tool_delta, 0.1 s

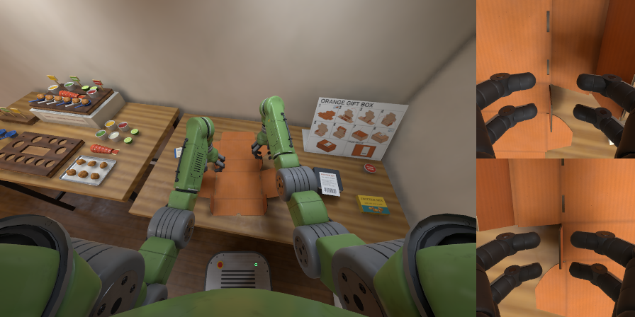R 130 632 458, 0 97 -22, -100 0 0, 28, tips 18 -22 131, 18 22 130, -18 22 131, -18 -23 131. L -127 631 390, 0 100 0, -100 0 -1, 38, tips 18 27 131, 18 -27 131, -18 -27 131, -18 27 131. Base. Head 0 54. Camera 1603, 0 82 58, 100 0 0

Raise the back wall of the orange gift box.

R475507512500506500501t500500500i500500500m500500500r500500500 L498494526500500500501t500500500i500500500m500500500r500500500 B500500500
